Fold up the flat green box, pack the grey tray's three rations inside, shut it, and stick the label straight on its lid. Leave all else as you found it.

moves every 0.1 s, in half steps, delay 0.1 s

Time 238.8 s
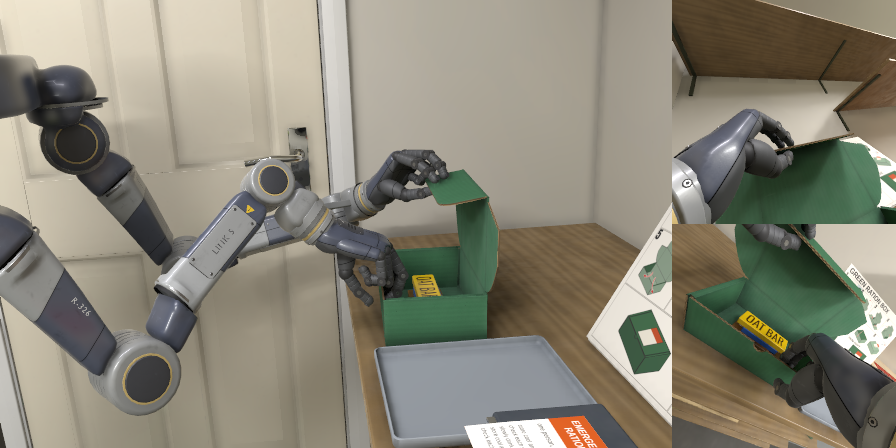C515 R510589476517598500598483502009t516538621i523562624m506562623r490540564l479539558e431589429 L536553503568519429473596500009t516460623i525440626m505433628r490456556l478458550e423591533

R499498498t498484505i501509502m500508503r500500502l500500502 L503468497501500535500t499509501i499492499m501501498r500502507l500502504
R504492499500502500500m500506502r500500502 L505470497499500535500i499498500r500501504l501501506
R509480498500504500500i500502500r500500501l500500501 L503470503499500535500t500503500i499502500r500500503e517452567
R509456496502504499500i500499500 L494466523499500527500r500500504l501501504
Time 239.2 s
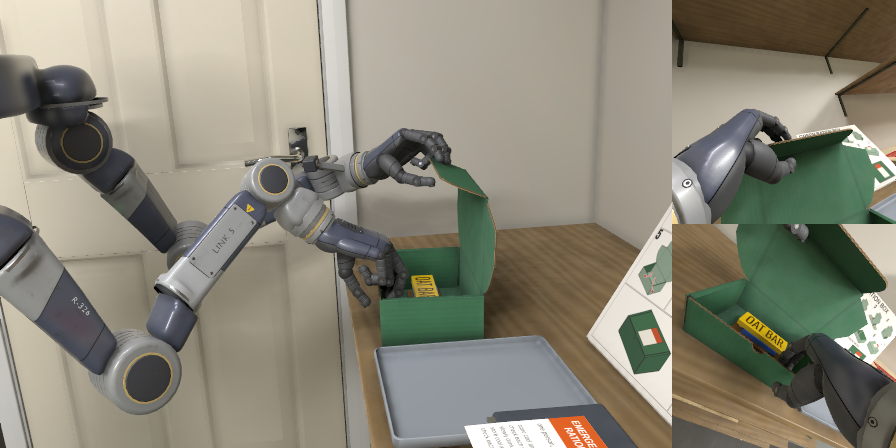C515 R511587476517598500598483501025t515527624i524568626m506567625r490540565l479539559e433588430 L537546503560538429446584500026t515472624i524431625m506432626r490459562l479460557e425583548

R509432490507502498500 L483462547500500516500m500501500r500500503l500500502
R511432476515502498500 L483472555498498516500r500500502l500500501
R519448460526506497500 L489486555495494519500r500501501
R526462451532506496500 L498500545491492525500
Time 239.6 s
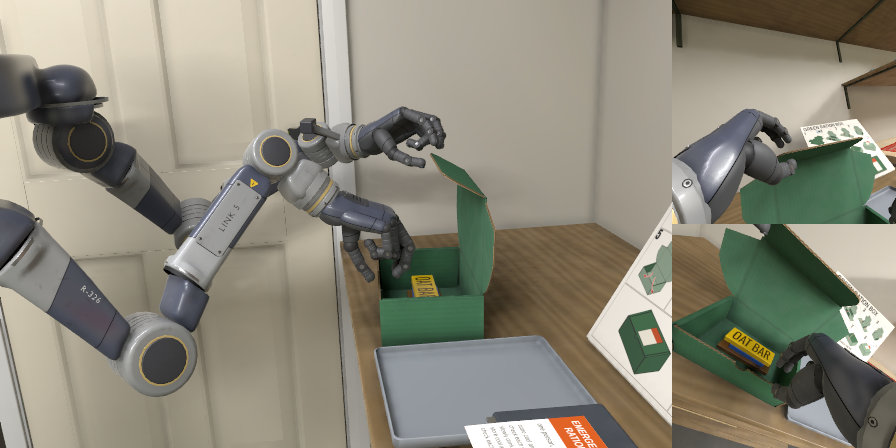C515 R513576474518598506598482498026t515527624i524567625m506567625r490540566l478539560e437585431 L534540512555545430435576498025t515473624i524433625m506433626r490459565l479461559e424578556

R527468447533506494500 L504508540490490530500e493474533
R527468447533508492500 L506512539489488532500e495470534
R526468449535508495500 L505514541489488532500e498472529
R526468449535506495500 L506514539489488532500e502472523
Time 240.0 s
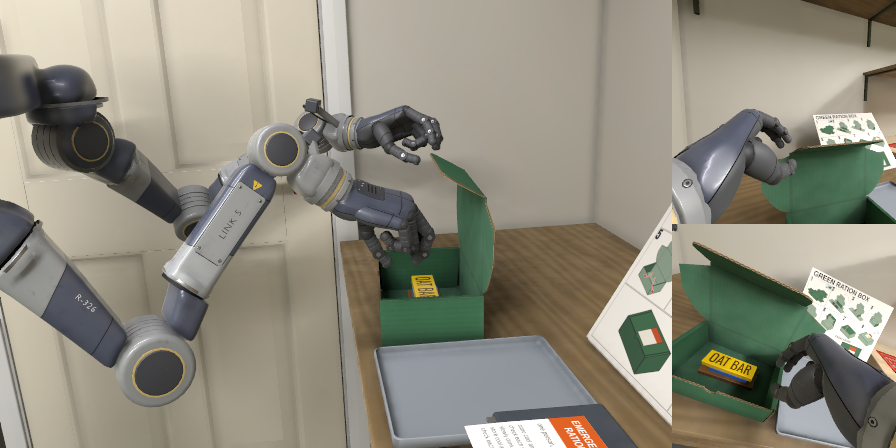C515 R520568464523593528597480488026t515527625i524567625m506567625r490540566l478539560e438586428 L535542522550551430421560487025t515473624i524433625m506433626r490460566l479461559e423573563

R526466449535508495500 L508514538489488532500e504470522
R526468449535508495500 L507512537490488530500e507468521
R526470449535508495500 L506514539492488531500
R526470449535508495500 L508514538492490531500
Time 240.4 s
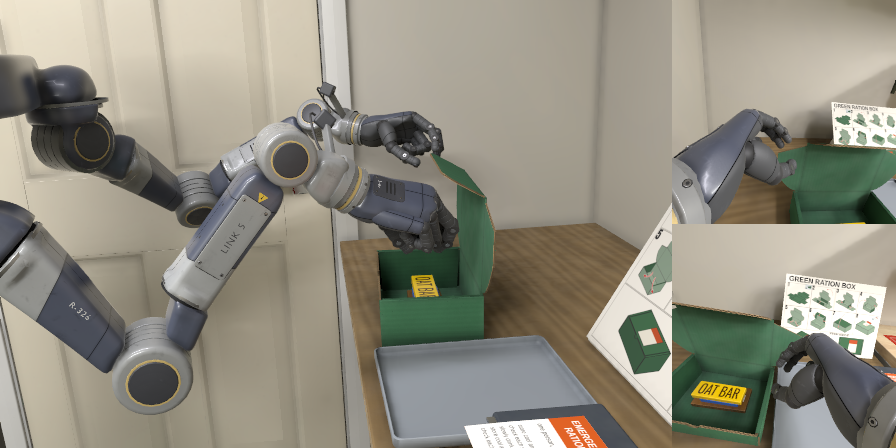C515 R526561454527582550596482478026t515527625i524567625m506567625r490540566l478539560e439586425 L536546531543556429411538475025t515473624i524433625m506433626r490460566l479461559e423566568

R528470452533506494500 L512514532490490528500
R534476458531506494500 L520516518492492523500
R542482466526506495500 L528520503496494515500
R562494486518504496500 L538522490
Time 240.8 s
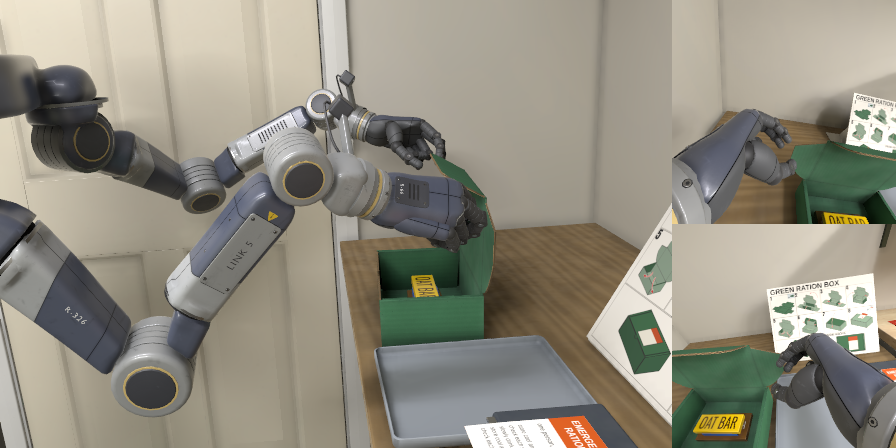C515 R533554445533566568594485469026t515527625i524567625m506567625r490540566l478539560e441585422 L539550538536559428407516467025t515473624i524433625m506433626r490460566l479461559e426560570

R576506504 L543522481
R552510508 L529512483500500500500
R517504505
L496496499
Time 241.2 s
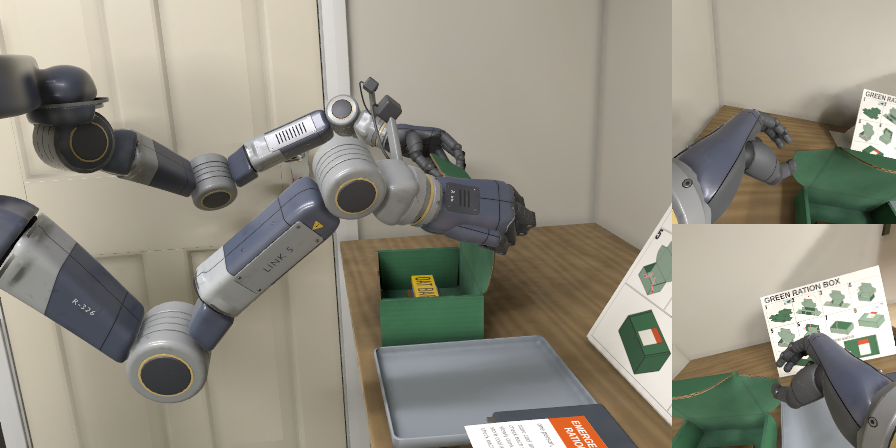C515 R547554445535560572593487466025t515527625i524567625m506567625r490540566l478539560e446580422 L548555536535560428407513466025t515473624i524433625m506433626r490460566l479461559e432558566

hold
hold
hold
hold
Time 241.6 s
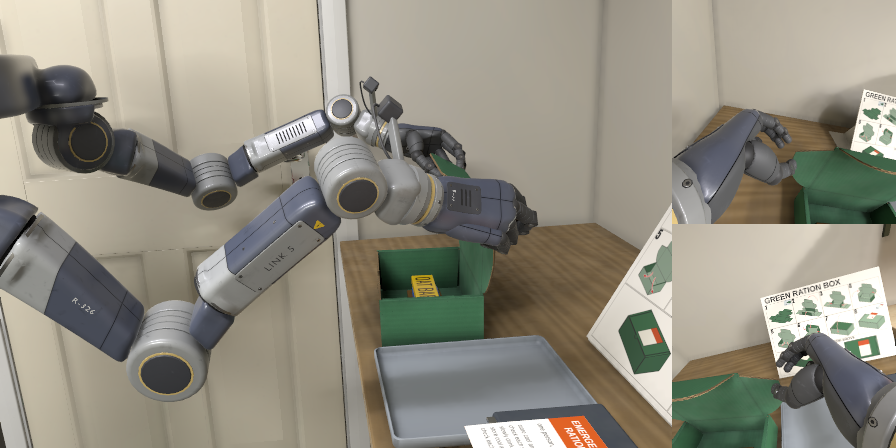C515 R547554445535560572593486466025t515527625i524567625m506567625r490540566l478539560e446580423 L547554536535560428407513466025t515473624i524433625m506433626r490460566l479461559e432558566

R499500498 L499498498
hold
hold
R496516514502504501500t500504500i500496500m500497500 L504512478500502500500t500498501i500502501m500504500
R497530528502506501500t500506500i500495500m500495500 L511524461500506500500t500496501i500504501m500506500e512504485
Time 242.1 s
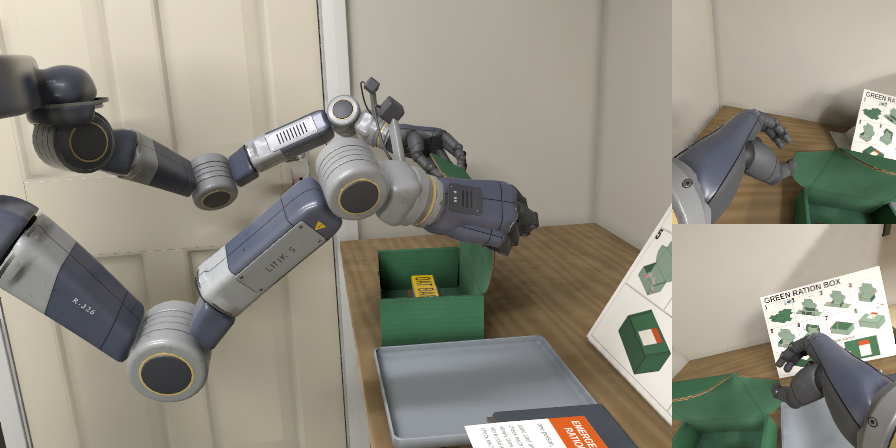C515 R547556446536560572593487465024t515527625i524566626m506566625r490540566l478539560e445581423 L548555534535560428407513466024t515473624i524433625m506434626r490460566l479461559e433559565

R497526526500506500500i500494500m500495500 L511524461t500495500i500505500m500506500
R498514514t500505500i500494500m500495500 L508516471500504500500t500494500i500507500m500506500
Rt500505500i500494500m500495500 L501510482t500494500i500506500m500506500
R498500501t500505500i500494500m500495500 L498502493t500495500i500506500m500506500
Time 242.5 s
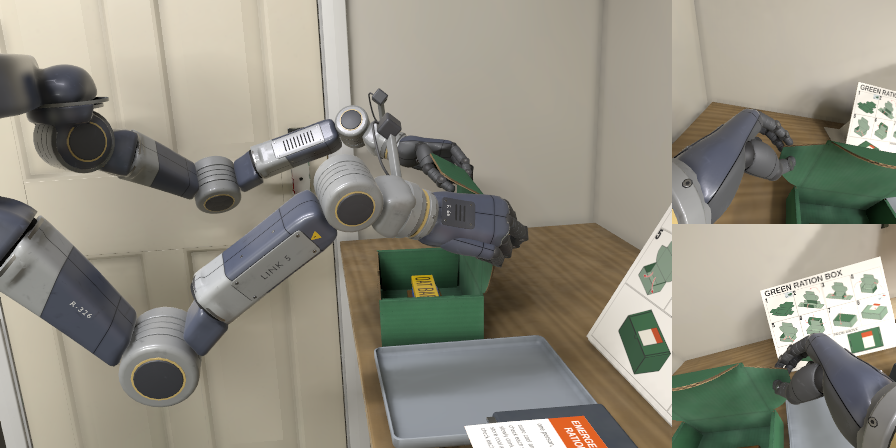C515 R547560450538560571592487462011t515533625i524559626m506560625r490540566l478539560e442583425 L550560528532560426406513469012t515467625i524440626m506441626r490460566l479461559e435559563

Rt500505500i500494500m500495500 Lt500494500i500507500m500506500
Rt500505500i500494500m500495500 Lt500494500i500507500m500506500
Rt500500499m500495500 Lt500498499i500503499m500502499
Rt501507498i498495498m500497499 Lt501487495i498506497m499507496r500500499l500500499
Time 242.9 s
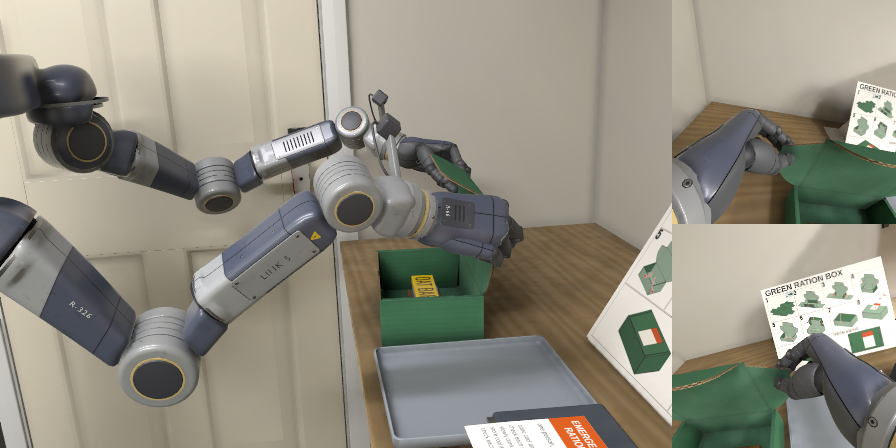C515 R547560450538560571592487462002t515537625i525554627m506555626r490540566l478539560e442583425 L550560528532560426406513469002t515463626i524446627m507446627r490460566l479461559e435560563

Rt502520492i497490495m499494496r500501498l501500498 Lt503475489i497511494m499511493r500500497l500500497
Rt504531486i496487493m499490493r500500497 Lt505466484i496513493m499512493l501500497
Rt504531484i496486493m499488492r500500497l501500497 Li497511493r500500497
Rt504529486r500500497 Li497513494m497515492r500500497l501499498
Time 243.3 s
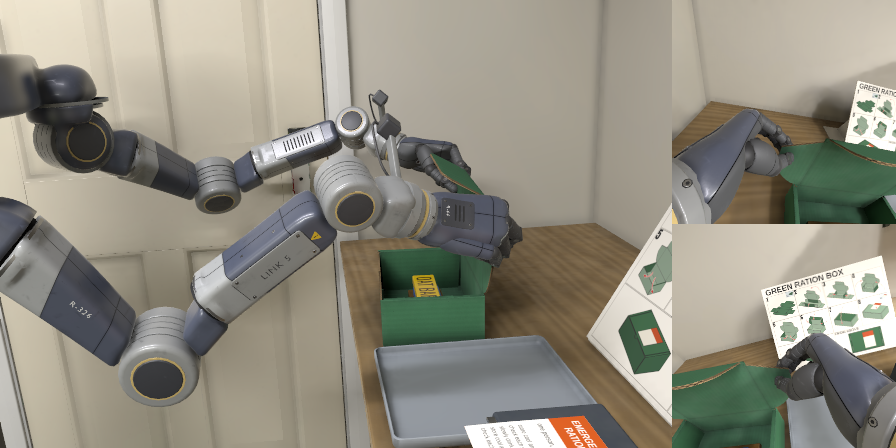C515 R547560451537560571592487463000t515540624i523552625m507554625r490540563l479539558e442583425 L550560528532560426406512470000t515461624i522448625m508448625r490460563l479461557e435560563

Ri497484493m498487493r500500497l501500497 Lt504470485l501499498
R488498497500508500500r500500497 L490498499500492500500r500500497l500500498
R473498501502522499500r500500497l500500498 L474498497498478499500m497516491l500500498
R461498508504532499500r500501497l500500498 L460498493496468499500r500499497l500500498
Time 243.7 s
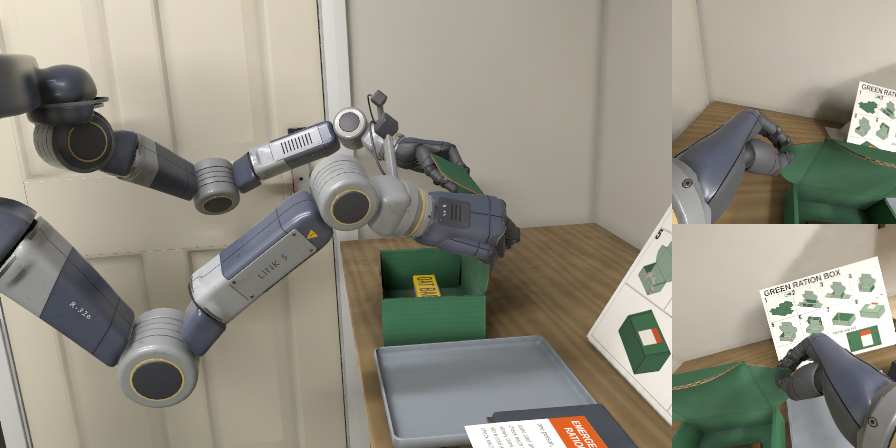C515 R546560451540560569590487459000t514540624i522552625m505554625r490540560l479539555e442583425 L549560528535560428407512465000t515460624i523448625m507447626r490460560l479460554e434560563

R457498513506536500500 L456498486496464501500
R463498521506536500500i498485493l500501498 L461498477494464500500l500499498e476528498
R469498531504534499500m500486492r499501499 L466498466494466500500r499499499
R472498540504534499500 L472498459494466500500
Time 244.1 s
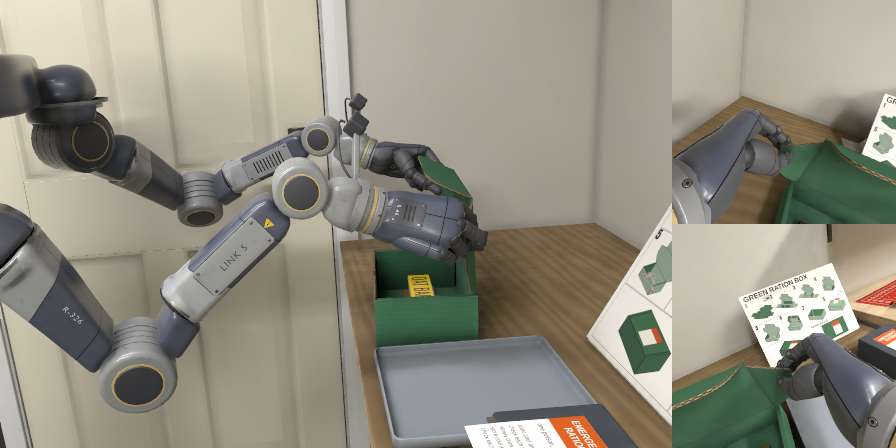C515 R538560453560557556573489432000t514541624i526551625m507554625r490541557l479540552e431588432 L541560526556557440422511438000t515460624i523448626m507448625r490459557l478459552e425569565

R477498546506534500500 L476496452494466500500
R483498547506534500500i493487494r500501499l500501499 L481498449494468500500i496516493m498513493r500499499l500499499
R489498555506532500500 L484498444496468501500e533514455
R486502552505526497500i493485493m496488494r500501499 L481502447496474499500
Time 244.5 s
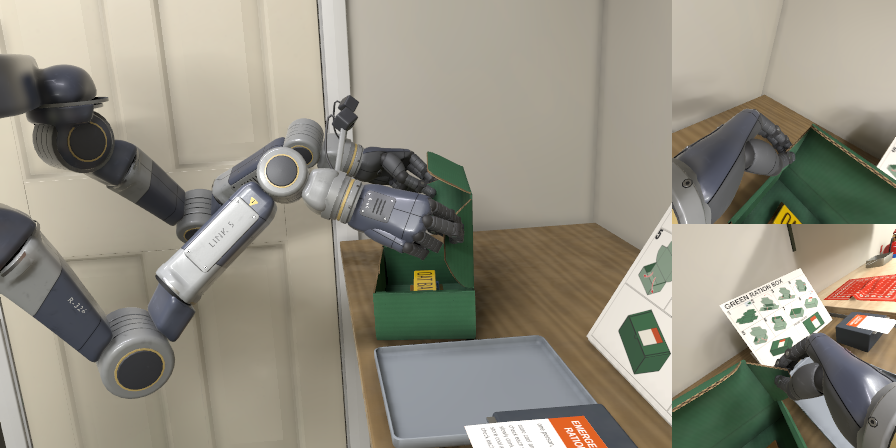C515 R535560460572555542555492417000t515540624i526553626m509552623r490542556l478541551e428587438 L538560520569555453439508421000t517461624i519447626m506449624r490458556l478458551e427575558

R474512536501514496500i495482492m497490495r500501499l500501500 L472512459497488497500t501469485i502517492m499512494r500499499
R464520525500502494500 L462522471497498495500
R459530520500498492500i501479491m500490495 L458530478496504493500t499469485m498513493r500499500
R462538519500496492500 L462534481496506491500t496469485i497515494m496515492e445542489
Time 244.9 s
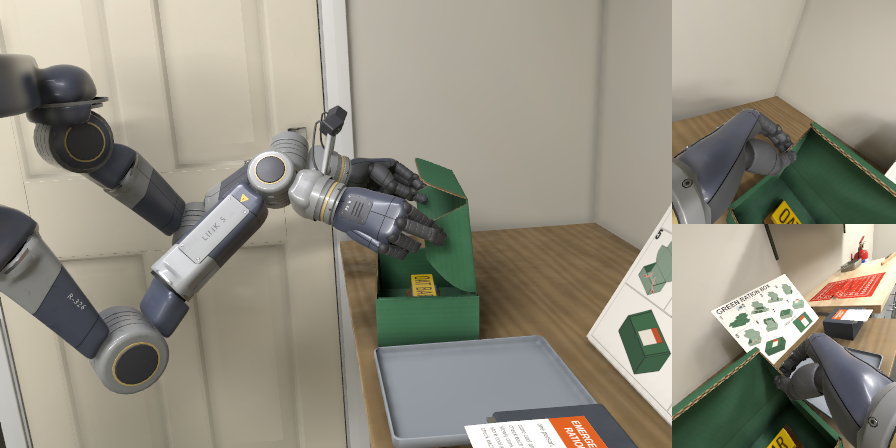C515 R529562464579551533544490411000t516540624i517555626m507553624r490543556l478542551e425588441 L532562516577552462450509414000t521461624i524446626m509448625r490457555l478458550e426580552

R466542518500494492500t501528486i501480491m498488494 L466538480499508489500
R469544516501492490500t498528486i497481491 L470544481499508489500
R471550515499492489500 L473550486499508489500
R477556510498492491500 L476554487501508490500
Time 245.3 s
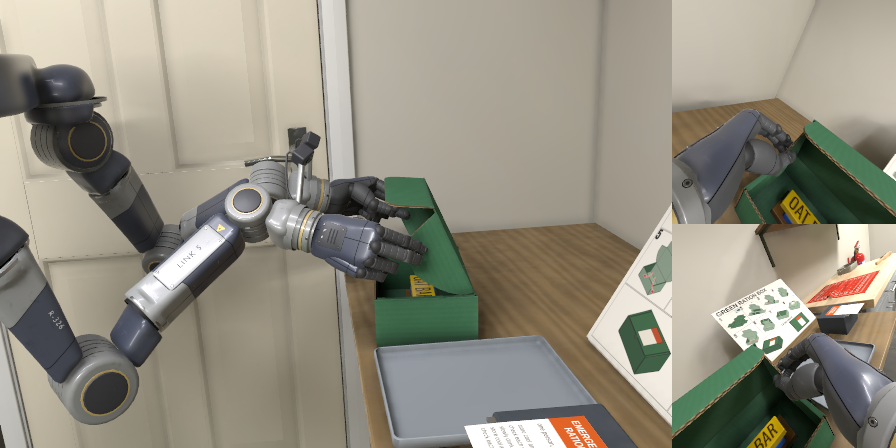C515 R522569464584543533542486410000t517541624i522557627m505553624r490543556l478542551e416594434 L524569516581543461452514414000t519461624i524445626m508448626r490457556l478458550e413589547

R481558507500494492500t499527487i498479491m500489494 L482556489500506492500t496470485m497515491e436534462
R488552507501494496500 L489548487499506496500
R496534507500494500500t499526487i498477490 L497530487500506500500
hold
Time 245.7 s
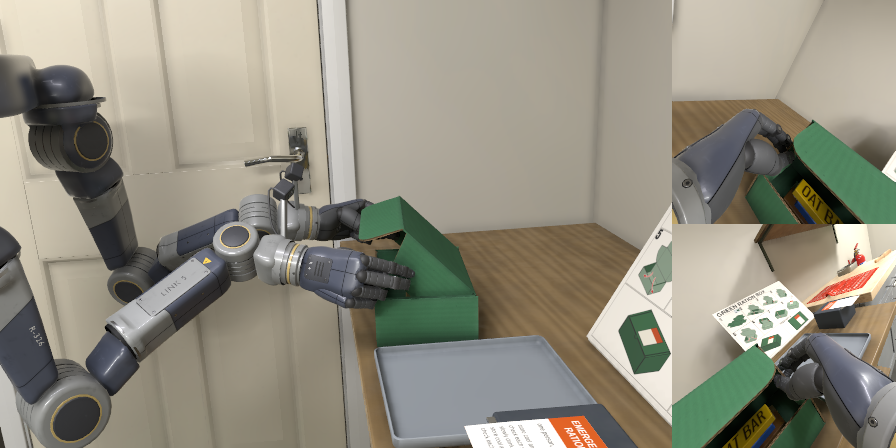C515 R518577465587536533541482411000t517541624i521557626m505553625r490543556l478542551e409599427 L520577517584536461452517414000t517461624i524445626m508448626r490457556l478458550e399597538

R503512505t498527487i498478491
Ri498480491
Lt498483493i498509497m498509495
Rt496527487i496481492m500490495 Lt500498500i500501500m500501500
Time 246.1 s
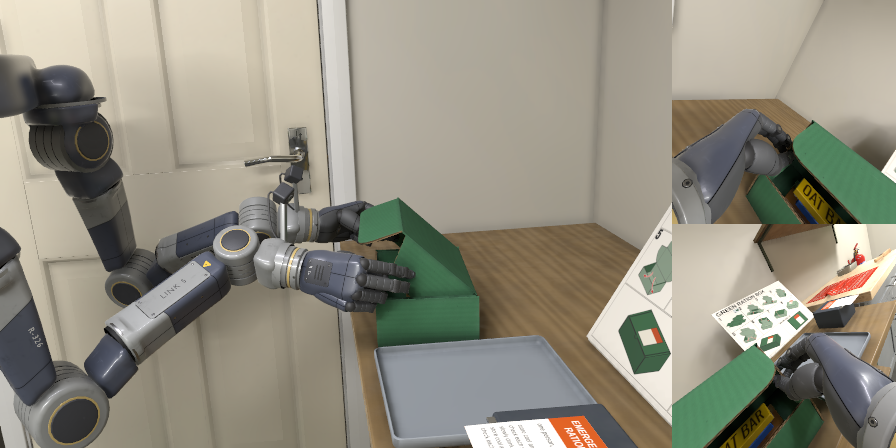C515 R518578464587536533541482411000t518540624i524556626m505552624r490543556l478542551e409599426 L520577517585536461452517414000t517461624i524445626m508448626r490457556l478458550e398598537

L503508488t500501500i500499500m500498500
Lt500502499i500498499m501497500
Rt494527487i495480492 L503506497t499502499i499497499m500495500
Lt499506500i500494500m500491500r500501502l500501501
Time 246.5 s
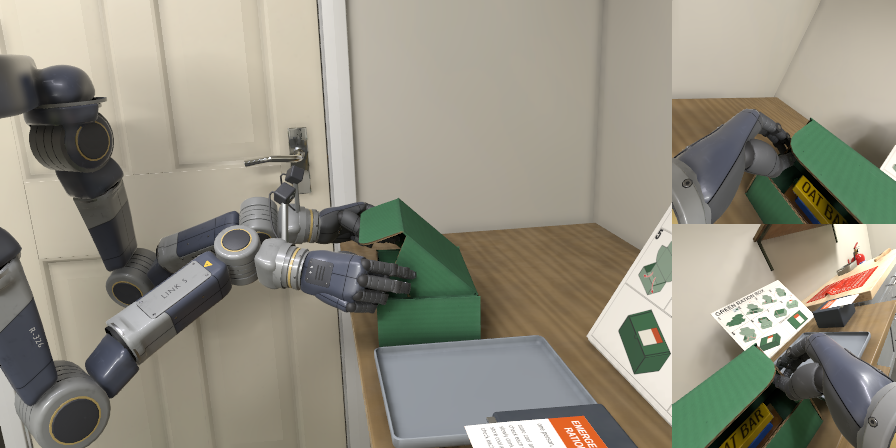C515 R519578464587536533541483411000t518540624i524557626m505552624r490543556l478542551e409599426 L521578516584537459451517414005t518464624i524442626m508446626r490457556l478458550e398598538

Ri495479491m500491496 L501502498t498514500i500486499m499484499r500503503l500501503
L498500499t498520500i500480498m499481499r500502506l501502506
Lt499515500i499479497m499484500r500501505l500501504
Rt493528486i493483493m500495497 Li500490499l500500502
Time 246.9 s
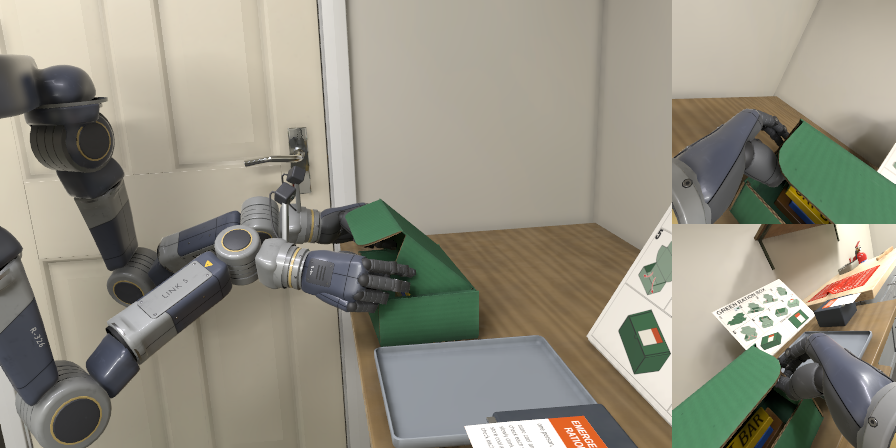C515 R519578465587536534542483411000t518539624i527554626m506550624r490543556l478542551e409599426 L521579516583538459450517415040t515480624i524424625m507427625r490459561l478460555e398597538

L498500499i500500501m500497500r500500502l500500502
Li500505502r500500502
Ri495481491 Li500504501r500500502
Lr500500502l501500502
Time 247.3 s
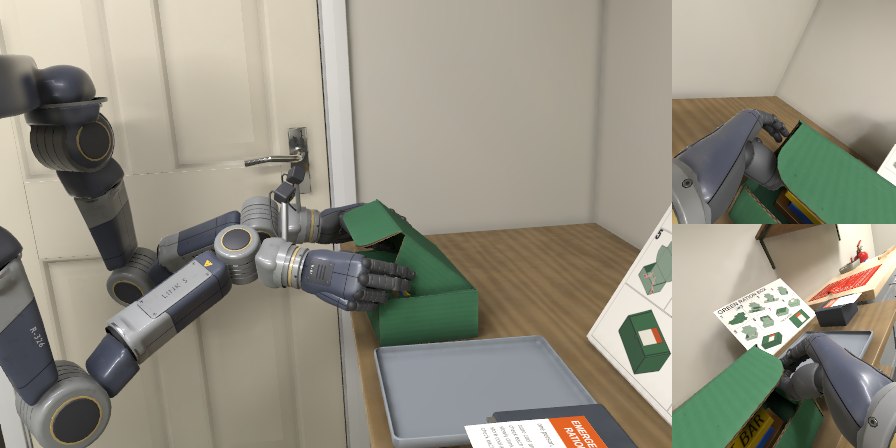C515 R519578465586536535543483411000t517540624i526555626m506551624r490543556l478542551e409599426 L521579516583538459450517415049t515485624i523421626m507421625r490459564l478460557e398597538

Rt493528486i494482492 Lr500500502
Ri491486494m500497498 L492498498
Ri492485493m500498499 L484498498l500501501
Ri494482492m499496498 L469498498
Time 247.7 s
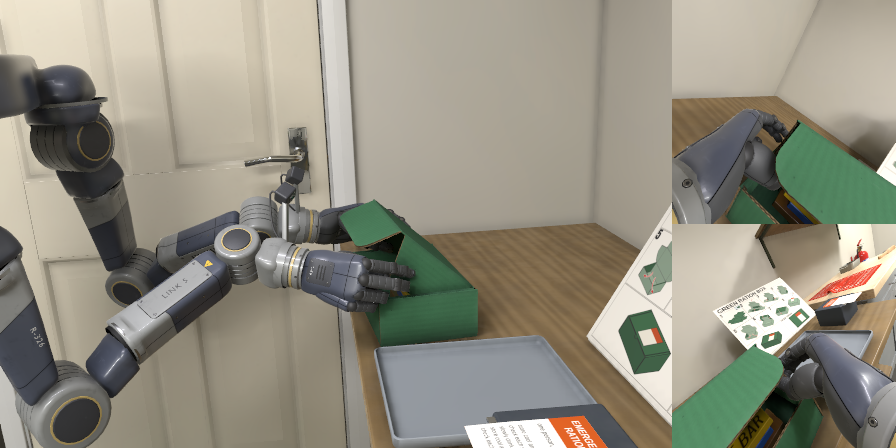C515 R519578465586537535543483411000t517540624i525555626m506551624r490543556l478542551e409599426 L520579516583538459450517415049t515485624i524421626m507421625r490459566l479460559e397598538

L454498500e451514460
L452492522e446512461
Ri492484493 L460484547e457504482
L477466554e487492532
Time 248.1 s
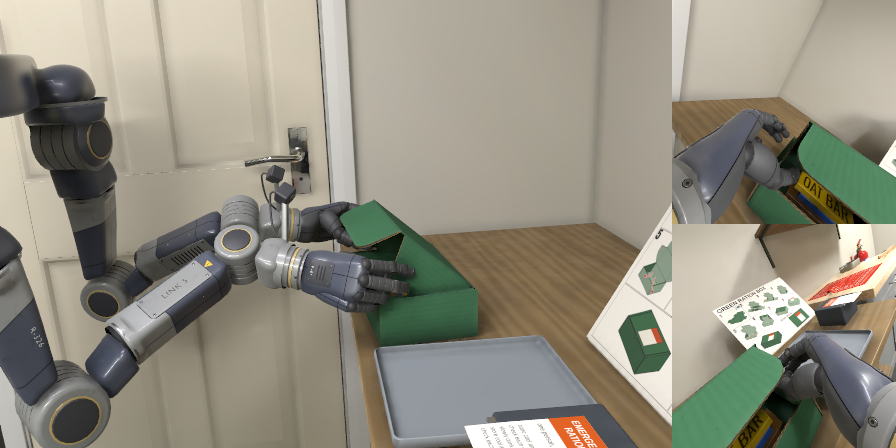C515 R519578465586537535543483411000t518539624i528554626m505550623r490543556l478542551e409599426 L511578520583538459450517415049t515485624i524421626m507421625r490460566l478461560e388600530

Rt492529486i492482492 L493444548e519480574
Ri493480491 L505426535502502501500t500496500e547466596
L513418514504504501500e564456598
L513428499507506506500
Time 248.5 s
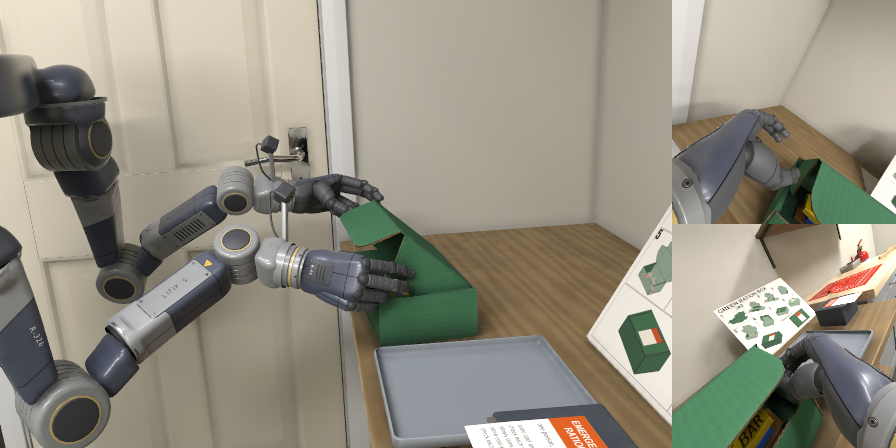C515 R518578466586537535543483411000t517540624i526555626m505550623r490543556l478542551e409599426 L510565529582538458449517416049t515485625i524421626m507421625r490460566l478461560e390596542

L507446489512510509500
Rt492529485m501497499 L503468482518516511500
L501484480521520514500
L502490478522520516500
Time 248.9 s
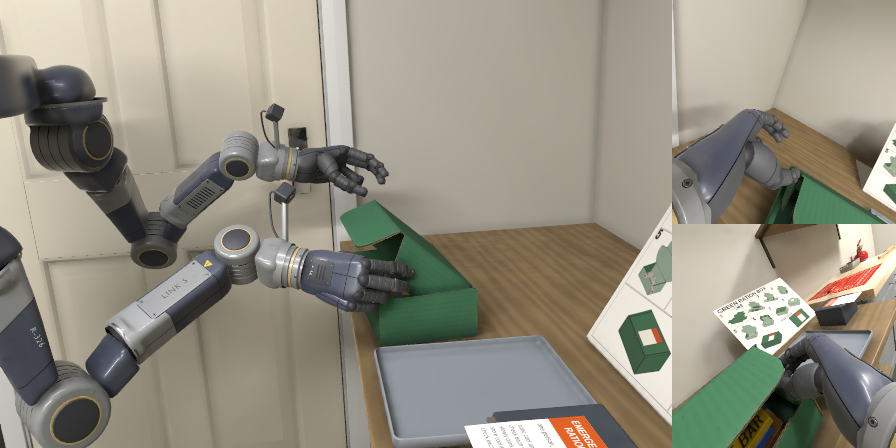C515 R519578465586537535543483411000t517539624i527554626m506550624r490543556l478542551e409599426 L512556526575549455440521423049t515485625i524421626m507421625r490460566l478461560e402585559

Rt491529485m500498499 L501490475524520517500e536436551
L501490475524522517500
L502492476524522517500
L502492476522520516500
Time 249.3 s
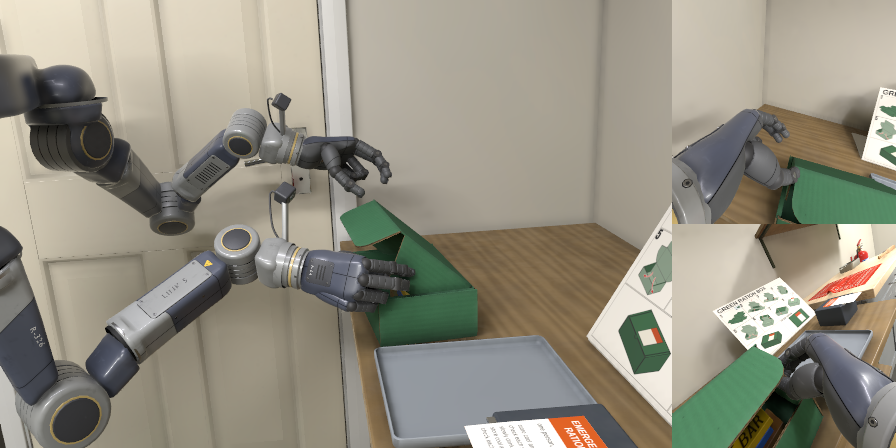C515 R519578465586537535543483411000t517539624i527554626m507551624r490543556l478542551e409599426 L512554522560566455425525438049t515485625i524421626m507421625r490460566l478461560e410572570

L501492473522520516500
Ri492480490m499499500 L501492473522520518500
L501490473522520518500
L501490473524522517500
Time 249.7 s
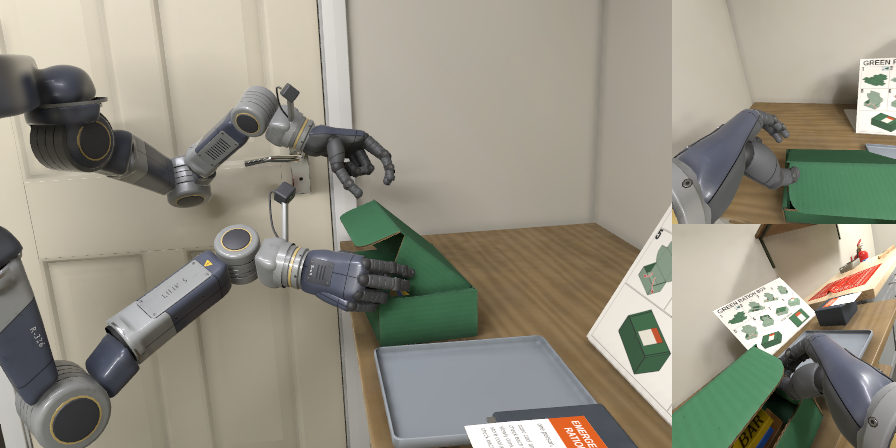C515 R519578466586537535543483411000t516540624i525554626m506551624r490543556l478542551e409599426 L512554517543581459414522455049t515485625i524421626m507421625r490460566l478461560e418559575

Ri494479490m500497499 L501492473524522517500e538438504
L501492473522520516500
L503492474522520516500
L503492474522520516500
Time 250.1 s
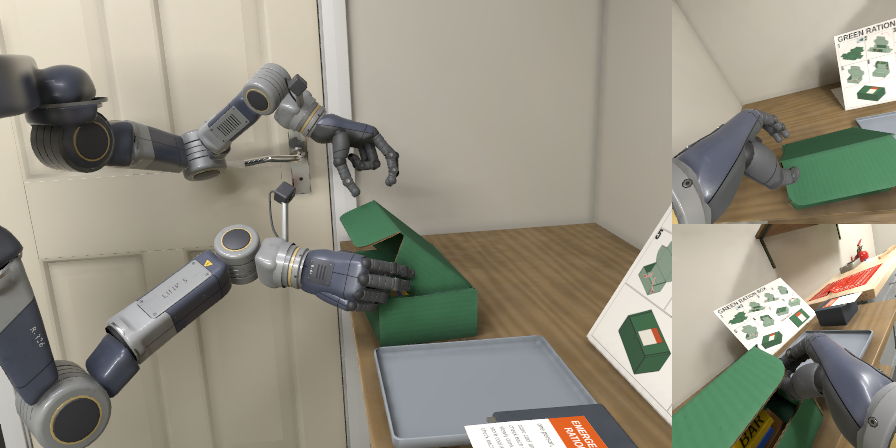C515 R519578466586536535543483411000t516540624i525554626m506551624r490543556l478542551e409599426 L512553512525592469405517473049t515485625i524421626m507421625r490460566l478461560e427546575

L502492471522520516500
L501494467521520514500
L502498461519518513500
L502506447516512511500e543468464
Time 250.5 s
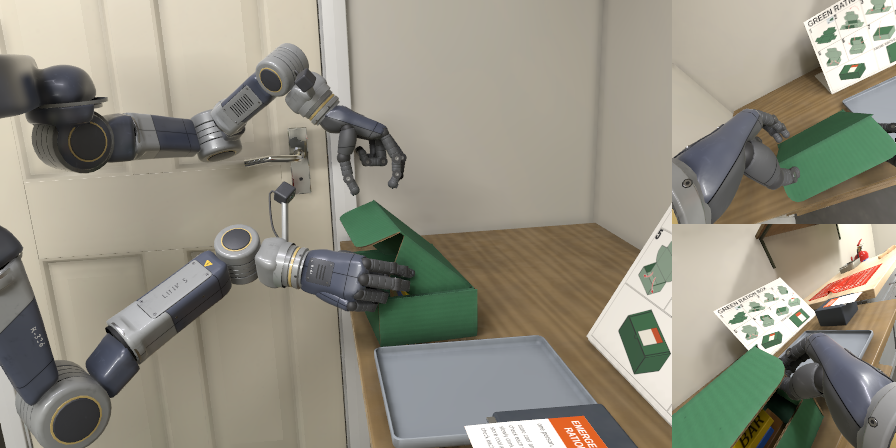C515 R519578466586536535543483411000t516540624i525554626m506551624r490543556l478542551e409599426 L512552505508598483401506492049t515485625i524421626m507421625r490459566l478461560e439534569

L504512431511508507500e545476458
Ri494478489m500498499 L507520415e547488449
L508522409
L504514439
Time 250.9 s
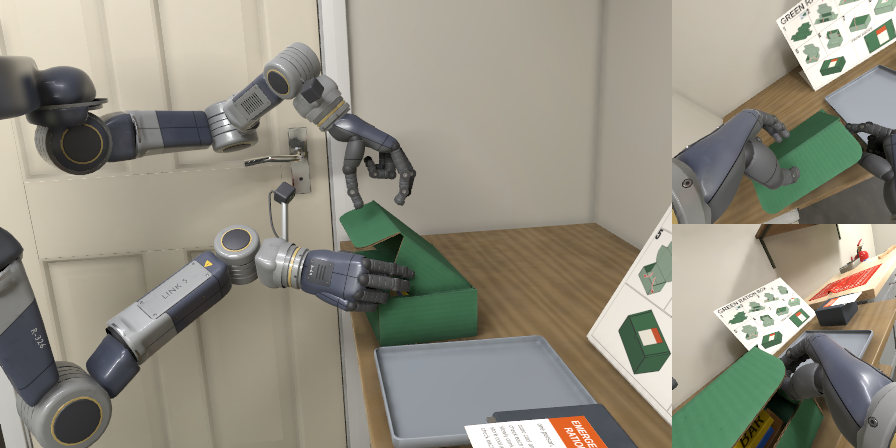C515 R519578466586536535543483411000t515540624i523554626m506551625r490543556l478542551e409599426 L514555490504599488400503496049t515485625i524421626m507421625r490460566l478461560e446531562

L500506477
hold
hold
hold
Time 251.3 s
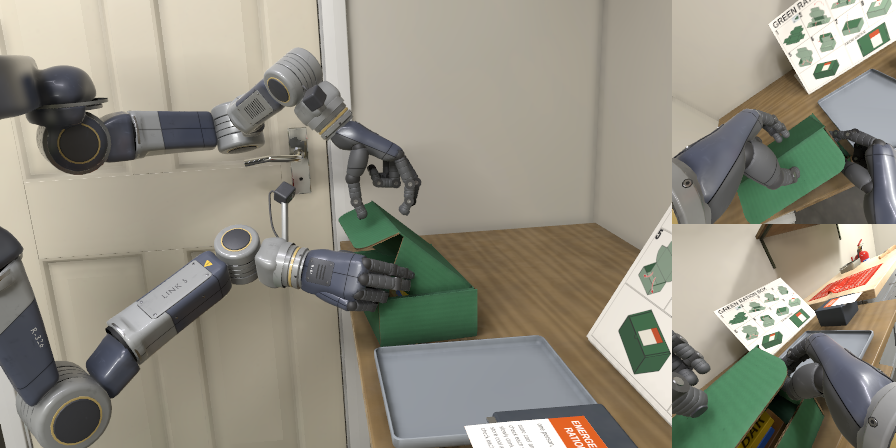C515 R519578466586536535543483411000t514540624i522554626m506552625r490543556l478542551e409599426 L515557485504599488400504495049t515485625i524421626m507421625r490459566l478461560e450531557

hold
L496498499
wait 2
L499498498
hold
R499498498500500500500
Rt493527486i496477489
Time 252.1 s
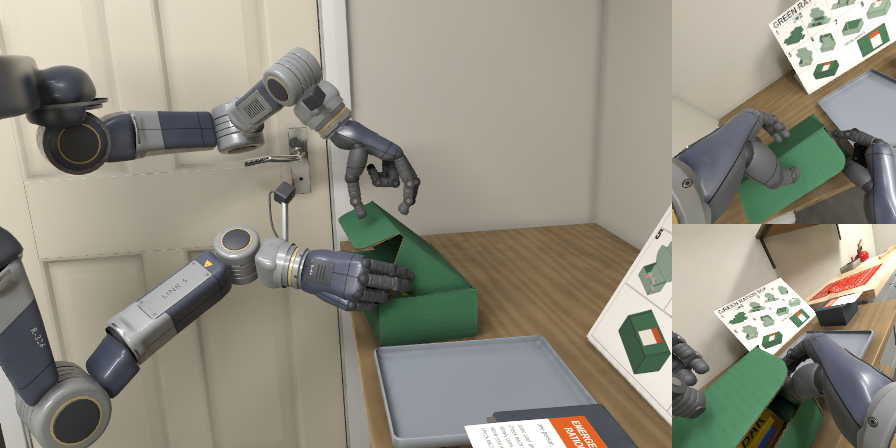C515 R519578466586536535543483411000t514540624i522554626m506552625r490543556l478542551e409599426 L514556485504599488400504495049t515485625i524421626m507421625r490460566l478461560e450531557

hold
hold
R499504498t498524489i496480491m500498499 L497506497500498500500
R499506496498498501500t496512496i498491497m500499500 L495514496500496500500
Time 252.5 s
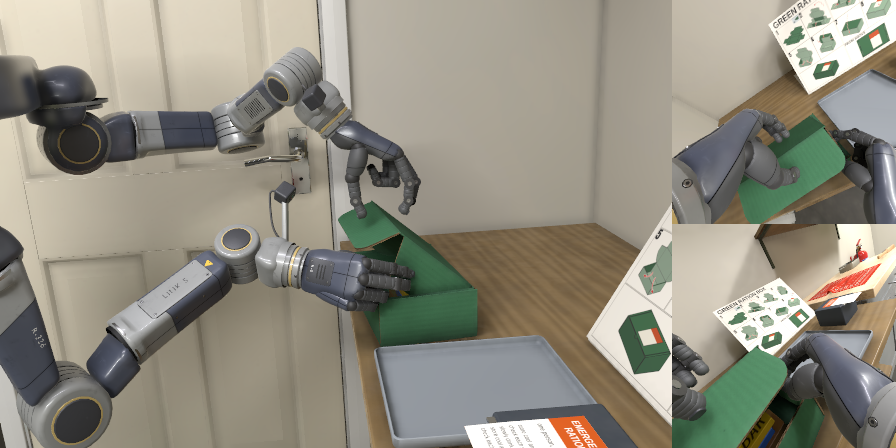C515 R519578465586536535543484411000t514539624i523554626m506552625r490543556l478542551e409599426 L514557485504599488400504495049t515485625i524421626m507421625r490460566l478461560e450531557

R500506494t499500500i501500500m500501500 L493518496500494500500
R500506494t499498500i501502500m500502500 L495516496500494500500
R500506494t499498500i500503500m500503500 L499510498
R500502494t499497499i500504499m500504500 L498502499
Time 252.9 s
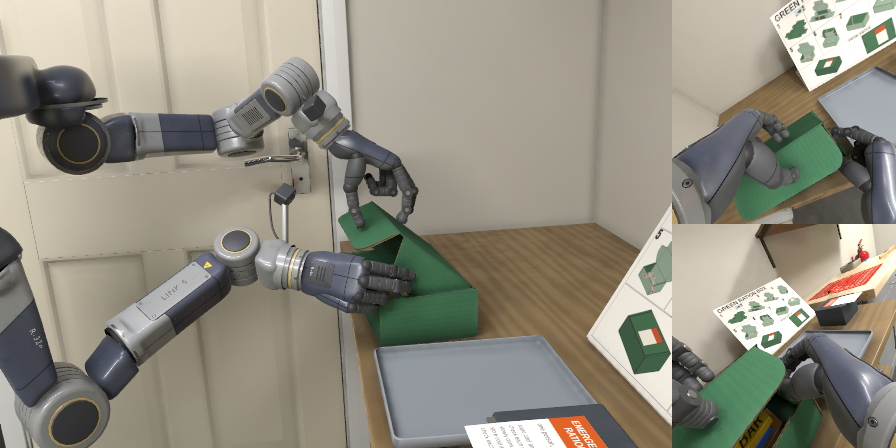C515 R519579465586537535544483412003t515536625i523556626m506553625r490543556l478542551e409599426 L514560485504599487400503491049t515485625i524421626m507421625r490459566l478461560e450533556

Rt500492499i500509499m500510500r500499502l500499501
R499498496t500482499i500515500m500518501r500498506l501498505
R499498496t500475499i500520500m500520501r500499505l500499503
Rt501479500i500521500m500522500r500499503l501499505
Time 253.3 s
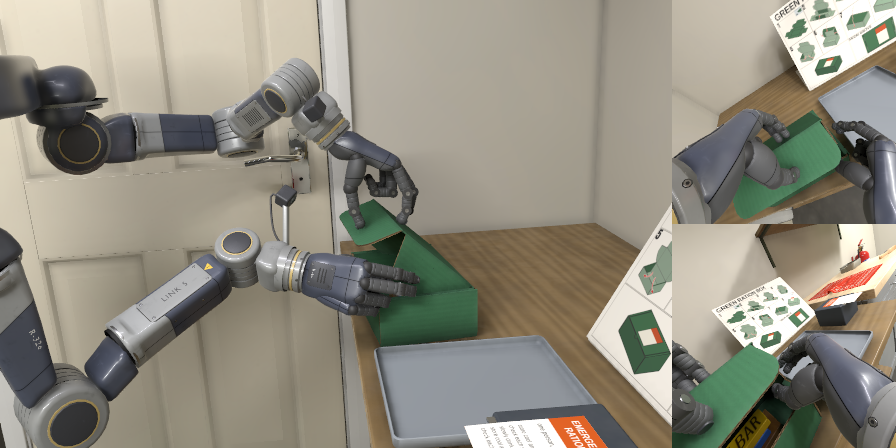C515 R519579464586537535544483412031t514523624i523569626m507568625r490541560l478540554e408599426 L514560485504599487400503491049t515485625i524421626m507421625r490460566l478461560e450533557

R493498496t501488500r500500502l501499504
R485498496r500500502
R469496494t500499500r500500502l500500502
R456496486m500501500r500500502
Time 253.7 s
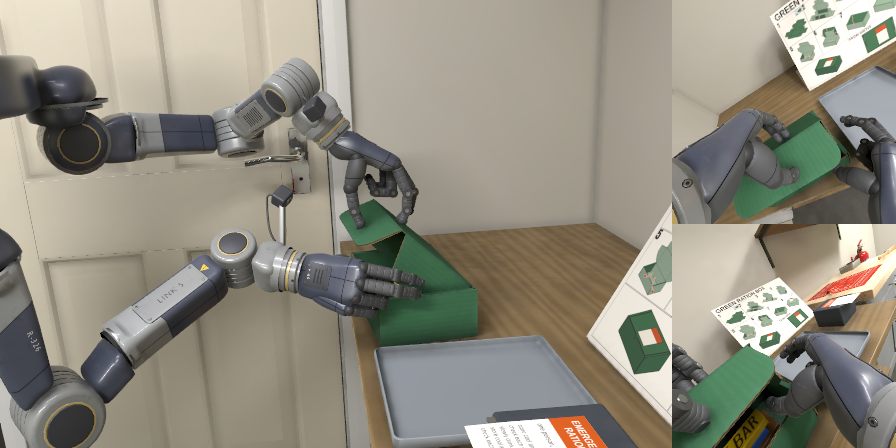C515 R517579463586537535544483412065t515506624i523586626m507586625r490541563l479539558e408600425 L514560485504599487400503491049t515485625i524421626m507421625r490460566l478461560e450533557

R461492462r500500502l500500501
R475490439499498502500r500500502
R495490436498492508500 L499500498
R510492447495484511500r500499501
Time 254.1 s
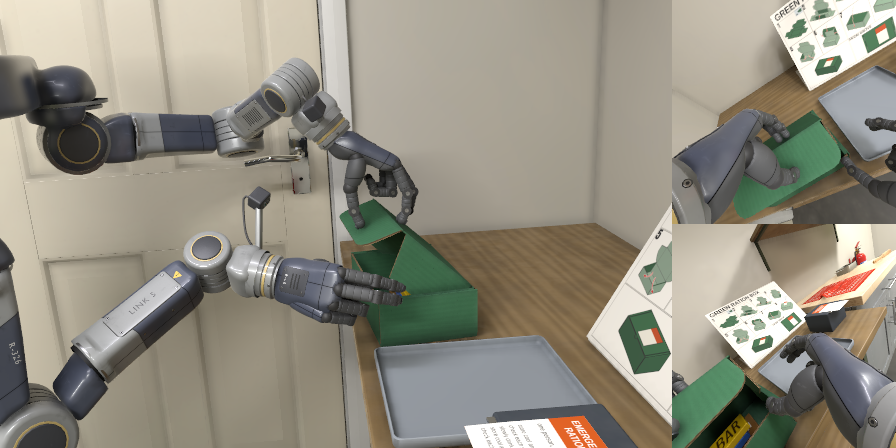C515 R510577454585539536545483412065t515507624i523586626m507586625r490541565l479539559e402602418 L514560485504599488400503491049t515485625i524421626m507421625r490459566l478461560e450533557

R519492462494476515500
R519492474493472519500
R520492479493472519500
R522492479493470519500
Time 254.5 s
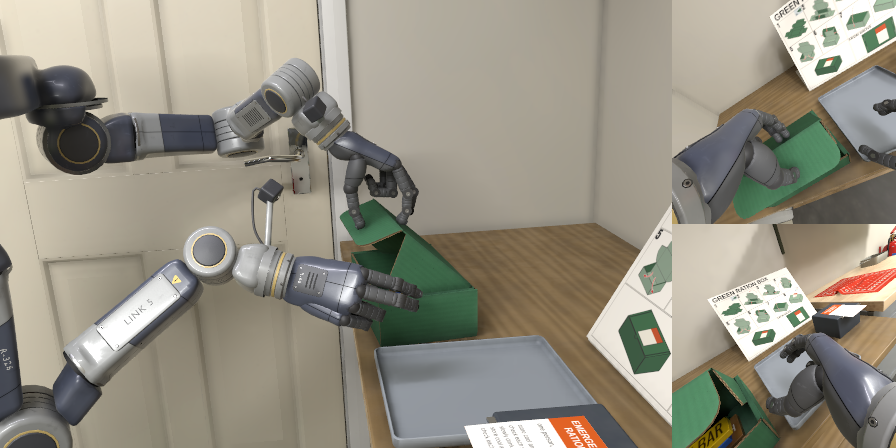C515 R514576447571551548562486423065t515507624i523586626m507587625r490540566l479539559e402602416 L514560485504599488400503491049t515485625i524421626m507421625r490459566l478461560e450533556

R524494480492470521500 Lt500500499
R524494482492470521500
R523494485491468518500
R522494487491468516500 Lm499500500
